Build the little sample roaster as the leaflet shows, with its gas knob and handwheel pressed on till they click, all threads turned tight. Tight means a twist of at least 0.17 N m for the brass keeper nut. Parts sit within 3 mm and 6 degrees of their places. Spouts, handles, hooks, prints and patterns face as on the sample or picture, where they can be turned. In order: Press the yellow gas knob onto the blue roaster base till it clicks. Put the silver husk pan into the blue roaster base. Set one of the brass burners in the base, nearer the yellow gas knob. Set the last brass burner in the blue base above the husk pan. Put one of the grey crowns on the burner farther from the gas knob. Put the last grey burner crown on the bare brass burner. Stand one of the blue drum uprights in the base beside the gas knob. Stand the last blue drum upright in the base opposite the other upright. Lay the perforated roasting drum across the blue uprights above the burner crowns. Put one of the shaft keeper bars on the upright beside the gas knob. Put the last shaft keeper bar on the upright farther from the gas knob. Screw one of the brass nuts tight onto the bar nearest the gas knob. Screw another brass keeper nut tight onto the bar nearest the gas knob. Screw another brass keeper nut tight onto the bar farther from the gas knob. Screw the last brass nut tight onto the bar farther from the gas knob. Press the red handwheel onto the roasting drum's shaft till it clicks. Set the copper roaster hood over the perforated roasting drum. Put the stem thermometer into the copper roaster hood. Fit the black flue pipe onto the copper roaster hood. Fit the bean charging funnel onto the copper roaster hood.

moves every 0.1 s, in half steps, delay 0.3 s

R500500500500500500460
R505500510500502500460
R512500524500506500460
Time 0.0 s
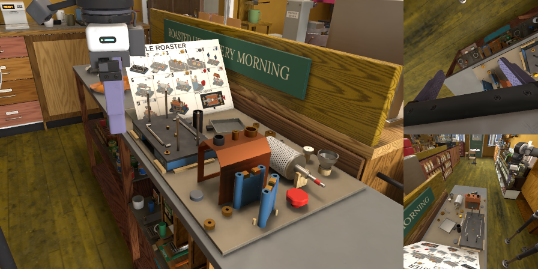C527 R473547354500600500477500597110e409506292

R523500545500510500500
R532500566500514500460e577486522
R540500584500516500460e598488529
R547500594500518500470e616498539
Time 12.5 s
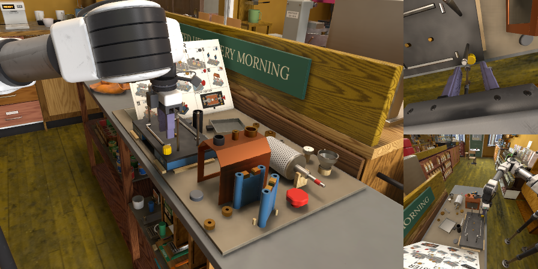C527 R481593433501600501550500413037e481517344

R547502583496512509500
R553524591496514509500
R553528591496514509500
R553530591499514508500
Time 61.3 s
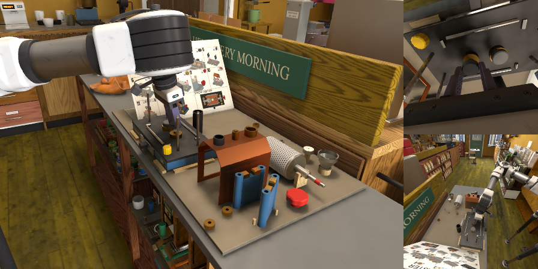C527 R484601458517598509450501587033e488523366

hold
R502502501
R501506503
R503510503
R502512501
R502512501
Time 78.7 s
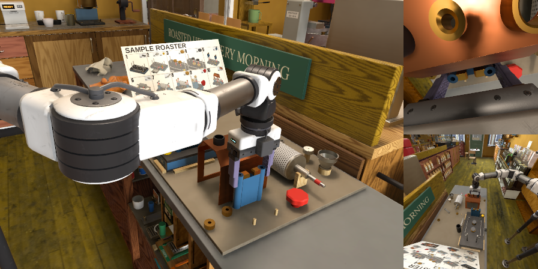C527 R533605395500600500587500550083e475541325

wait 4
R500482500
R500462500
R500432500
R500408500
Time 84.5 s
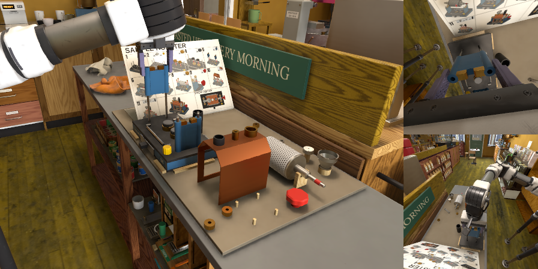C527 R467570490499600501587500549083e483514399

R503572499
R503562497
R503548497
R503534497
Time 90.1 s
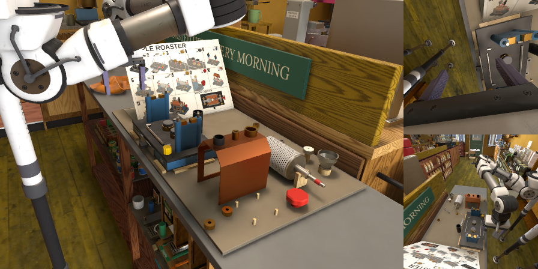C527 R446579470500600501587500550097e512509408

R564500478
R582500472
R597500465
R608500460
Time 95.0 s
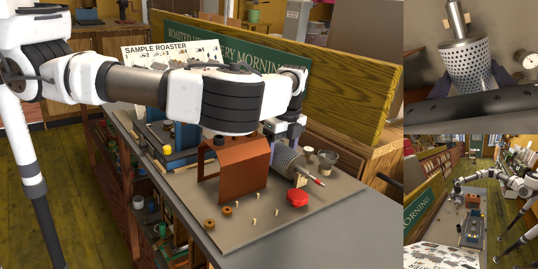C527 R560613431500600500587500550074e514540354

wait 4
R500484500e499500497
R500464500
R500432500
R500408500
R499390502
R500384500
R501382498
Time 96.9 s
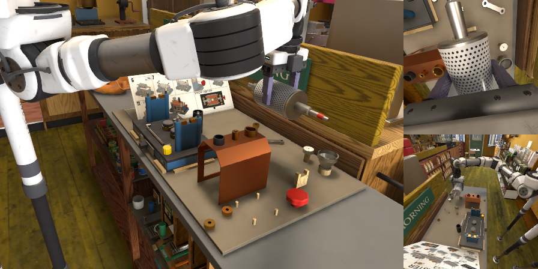C527 R552570435501600500587500550074e512519353

R396500548
R396500548
R396498548
R396496548
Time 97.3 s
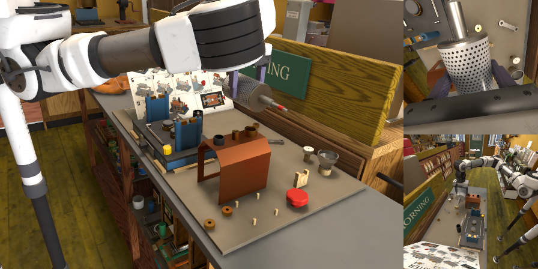C527 R534570442501600500587500550074e512516355

R396498548
R397498546
R397500546
R398512547
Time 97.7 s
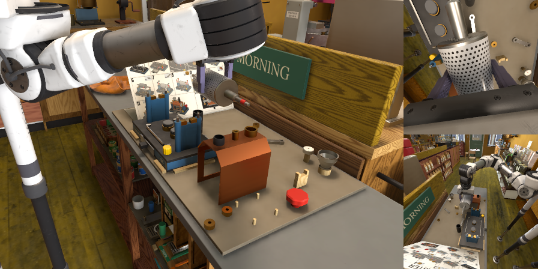C527 R510570453501600500587500549074e514513362

R406528543e511504573
R437554529e511522554
R472570513
R495566502
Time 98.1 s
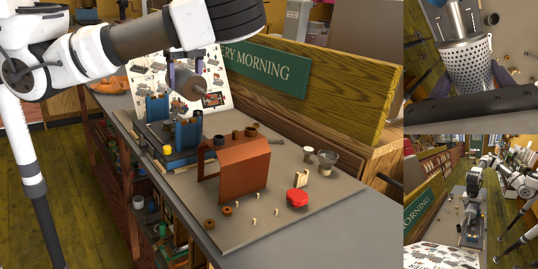C527 R492570461501600500587500549074e515510375

R500546500
R500520500
R501506498
hold
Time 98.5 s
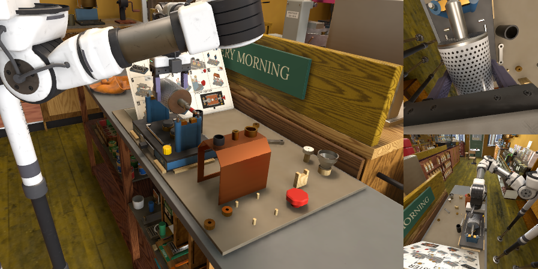C527 R481583466500600500587500550074e517515383

hold
R500496500
hold
hold
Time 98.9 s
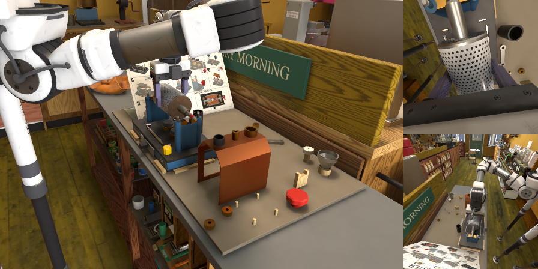C527 R481587466500600500587500550074e518516383

R500496500
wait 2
R498498499
R496502499
R497508497
R497510497
R499510497
R498508499
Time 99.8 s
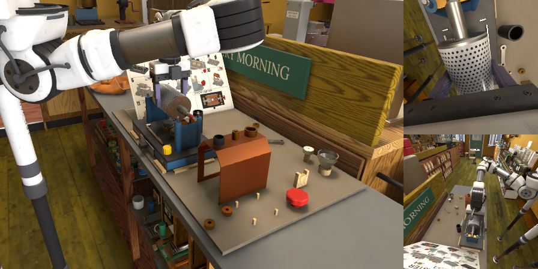C527 R481587466500600500587500550074e518516383

R500508500
R500508500
R500510500
R500510500
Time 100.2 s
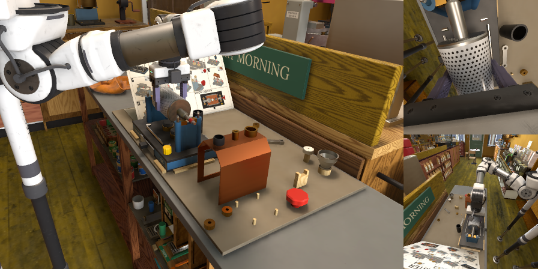C527 R481589465500600500587500550074e518517384

R498510499
R498508499
hold
R498506499499500502500
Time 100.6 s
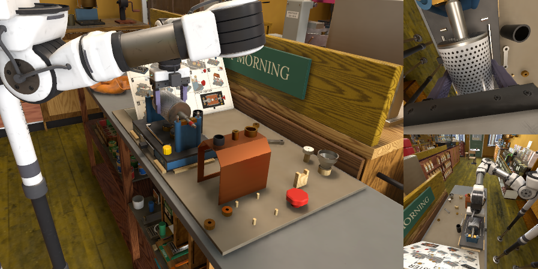C527 R481592465500600500587500550074e518519384

R500498500
hold
hold
R498498499
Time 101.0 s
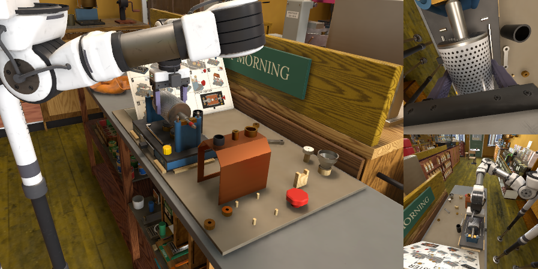C527 R481592465500600500587500550074e518519384

hold
hold
R498500499500500500514
hold
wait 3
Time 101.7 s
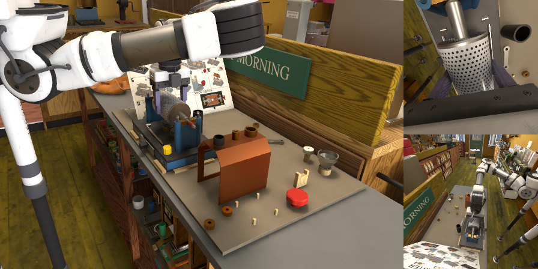C527 R481592465500600500587500550074e518519384

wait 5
R502502501
hold
hold
hold
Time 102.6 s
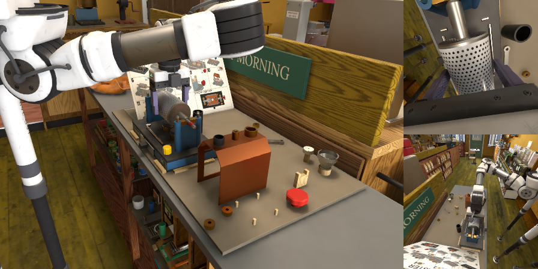C527 R481592465500600500587500550088e518519384

R500482500
R500462500
R500434500500498500500
R507420498500494500460
R540430501500484500460
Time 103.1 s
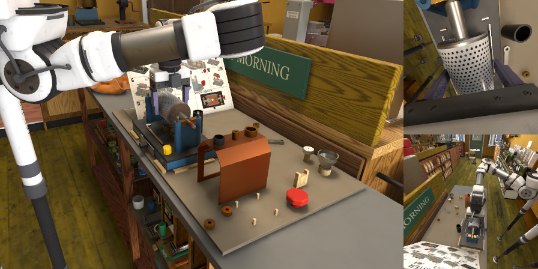C527 R481591465500600500587500550088e518519384

R580456503500474500460
R607480507500470500460
R615492508500468500460
R617498507500468500471
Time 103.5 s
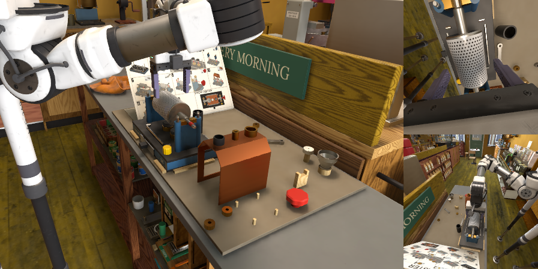C527 R483578465500600500584500554087e516513381

R618500505500468500500
R617502507501468498500
R616500506501468498500
R617500509501468498500
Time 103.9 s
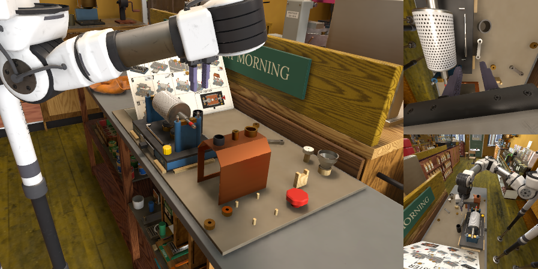C527 R505575467500600500571501571029e517517377

R617498509501468498500
R617500509501468498500
R615502508501468498500
R613516507501466498500
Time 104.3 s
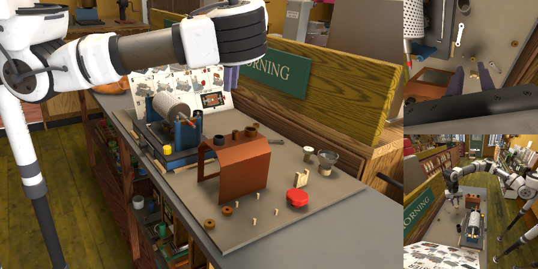C527 R526575468499600500556500583029e518520378

R605534506501464498500
R579566507501468498500
R549594506501472498500
R524612505501476498500
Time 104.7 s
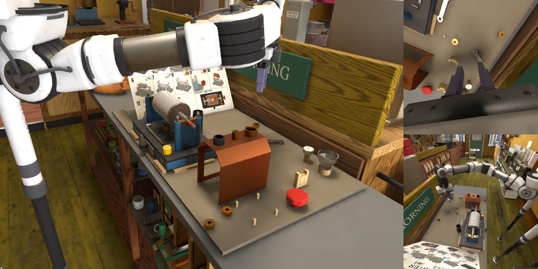C527 R552576470499600500533500594029e519524385

R507614503501478498500
R501608503501482498500
R500596500501486498500
R500574500501490498500
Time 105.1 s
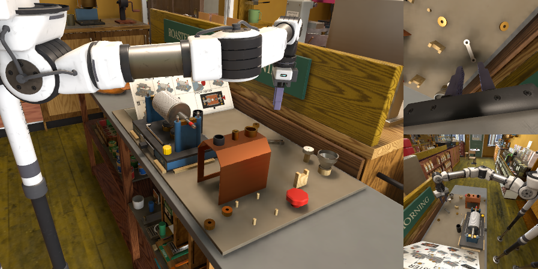C527 R564592471499600500514500599029e520533391

R500550500
R500524500
hold
hold
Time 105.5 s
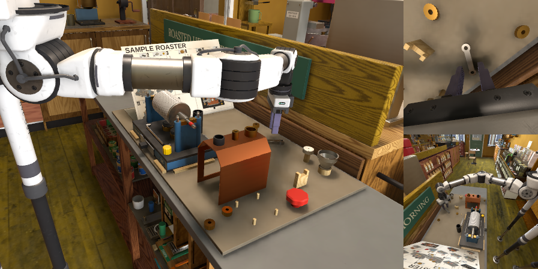C527 R564612471500600501503499600029e520543391

hold
hold
R498512499
R499522497497500501500
R499530497497502501500
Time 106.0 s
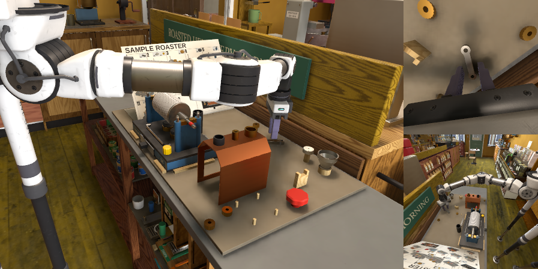C527 R564615471500600501502499600029e520544391

R499526497
hold
hold
R500500500
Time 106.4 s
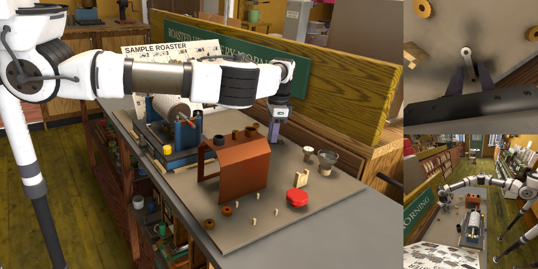C527 R564619471500600500503500600029e520546392

R500500500500500500471
hold
hold
hold
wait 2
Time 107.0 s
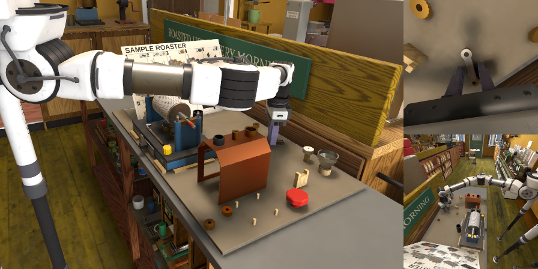C527 R563620470500600500503500600029e520547392

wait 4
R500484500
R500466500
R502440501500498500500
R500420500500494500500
